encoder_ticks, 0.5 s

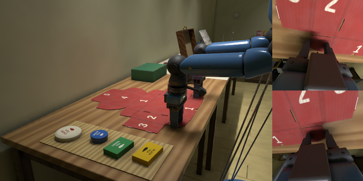R joints -4 -11 95 5 -83 2, 359 -181 16, 0 8 -100, 1 -100 -8, 50. L joints -6 -12 95 5 -83 7, 354 167 16, 0 -8 -100, 1 -100 8, 50. Torso joints 770. Base. Camera 119 913 396, 46 -83 -31, -88 -48 -2
2008,1924,3124,2100,1099,2074,50,1974,1917,3129,2100,1104,2123,50,770,0,0,2048

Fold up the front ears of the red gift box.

1991,1924,3122,2100,1101,2090,50,1960,1919,3125,2100,1108,2137,50,770,0,0,2048
